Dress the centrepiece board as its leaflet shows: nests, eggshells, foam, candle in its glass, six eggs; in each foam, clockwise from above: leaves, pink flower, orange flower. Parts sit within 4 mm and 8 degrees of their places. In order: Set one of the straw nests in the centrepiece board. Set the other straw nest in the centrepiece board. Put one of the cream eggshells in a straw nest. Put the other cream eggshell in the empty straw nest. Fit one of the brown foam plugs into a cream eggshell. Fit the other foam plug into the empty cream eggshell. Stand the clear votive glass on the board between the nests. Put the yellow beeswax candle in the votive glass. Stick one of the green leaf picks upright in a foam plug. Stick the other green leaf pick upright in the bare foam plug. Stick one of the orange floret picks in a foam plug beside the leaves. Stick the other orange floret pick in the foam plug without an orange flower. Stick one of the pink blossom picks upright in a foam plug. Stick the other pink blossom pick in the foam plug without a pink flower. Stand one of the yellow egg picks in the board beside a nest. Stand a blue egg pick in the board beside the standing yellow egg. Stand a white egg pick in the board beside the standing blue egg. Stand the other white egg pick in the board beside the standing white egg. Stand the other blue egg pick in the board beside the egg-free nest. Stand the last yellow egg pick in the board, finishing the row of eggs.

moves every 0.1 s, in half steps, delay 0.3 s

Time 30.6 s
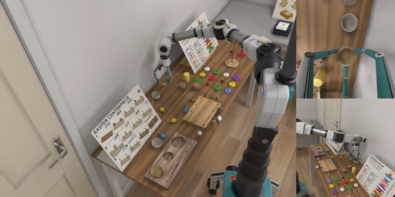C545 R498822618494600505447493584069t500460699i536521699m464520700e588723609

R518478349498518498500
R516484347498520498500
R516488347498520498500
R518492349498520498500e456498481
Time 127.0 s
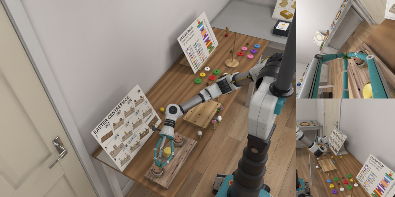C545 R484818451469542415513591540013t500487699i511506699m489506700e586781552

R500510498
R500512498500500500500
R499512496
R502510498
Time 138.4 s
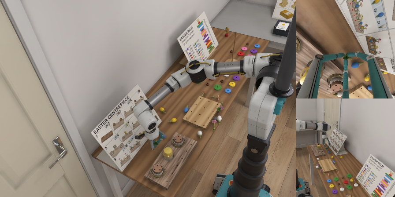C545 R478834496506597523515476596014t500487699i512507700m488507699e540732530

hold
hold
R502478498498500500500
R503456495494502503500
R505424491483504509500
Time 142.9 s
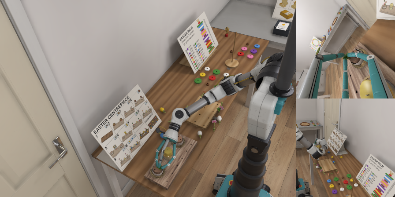C545 R483824451458541419515591539014t500487699i512507699m488506700e592784552

Rt500497500i503502500m497502500
Rt500491500i508504500m493505500
Rt500491500m493505500
hold
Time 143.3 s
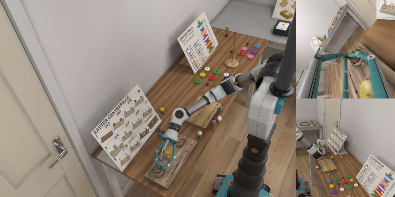C545 R483824451458541419515591539019t500484699i514509699m486507699e592784552

Ri502501500
Rm499501500
hold
R505498507i501500500
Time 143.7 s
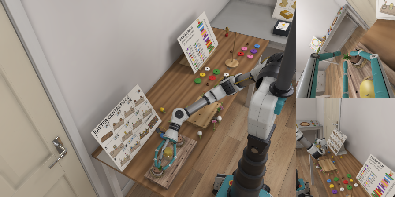C545 R483824451458541419515591539036t500475700i521512699m479512699e592784552

R514498524
R521490537
R523480539
R517478529
R509484515
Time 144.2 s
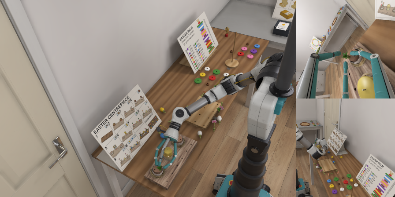C545 R486823456458542419515591539037t500475700i522512699m479512699e594784555

hold
hold
hold
hold
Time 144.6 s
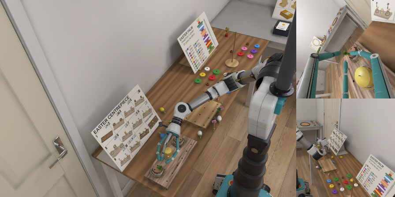C545 R487821459458541419515591539037t500475700i522512699m479512699e597783558

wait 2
R504482501502500500500t500502500i498499500m502499500
R512462510504500497500t500503499i497498499m503498499
R534444533507502493500t500502500i498499500m502499500
R559440557510504488500t500499500i500500501m500500501
R581446579515506483500t500499501i501501501m499501501e550414599
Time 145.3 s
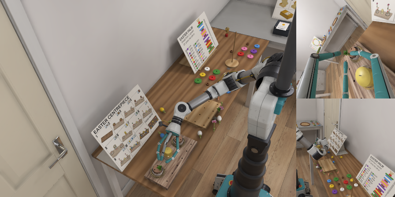C545 R489817460458543420516590540032t500477699i520511699m481511699e597781560

R593456591519508478500e558404597
R598468594522508474500
R598476594525510471500
R598482592529512468500
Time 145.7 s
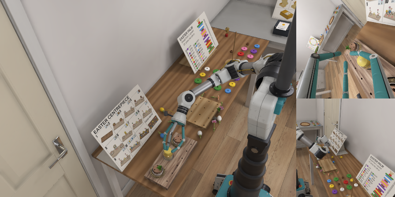C545 R503809475460554427527584547034t500476700i520512700m480512700e604767576

R595486591531514468500
R595488589531516468500
R593490589533518470500
R593492589535520469500
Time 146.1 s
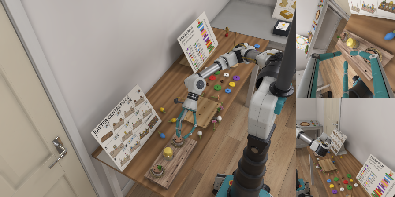C545 R521807493466573441545568557034t500477700i520512700m480512700e615750588

R593492587535520469500e549434522
R591494588536522471500e550438518
R591496588536522473500
R593500587536522473500
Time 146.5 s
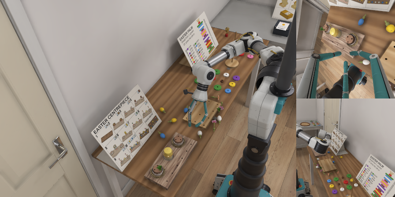C545 R536807509473587459561549562034t500477700i520512700m480512700e625738594

R595502589534522476500
R595504591535522478500
R595508591533520482500
R595518591532518484500
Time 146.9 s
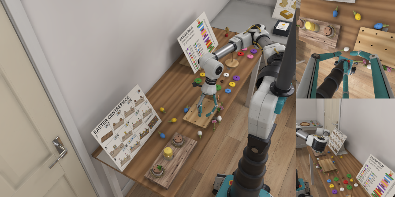C545 R553808527483597481576525560034t500477700i520512700m480512700e634729595

R593532589528516485500
R583550577524514488500
R563564560519512491500
R539564536513508494500e523504494
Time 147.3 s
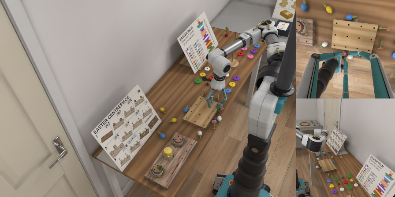C545 R571811545492600502584506553034t500477700i520512700m480512700e648725594

R517556515
R504534501504500499500
hold
hold
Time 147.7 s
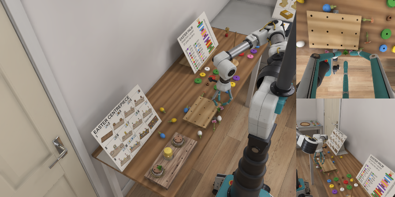C545 R580823555497599511587498549034t500477700i520512700m480512700e654726593

hold
hold
hold
hold
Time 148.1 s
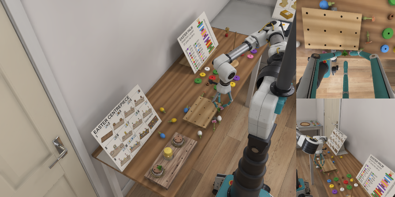C545 R580825554496599511587498549034t500477700i520512700m480512700e653727593

R500516498
R500532498
R500546500500502500500
R500548498
R502540498
R501530496500500502500
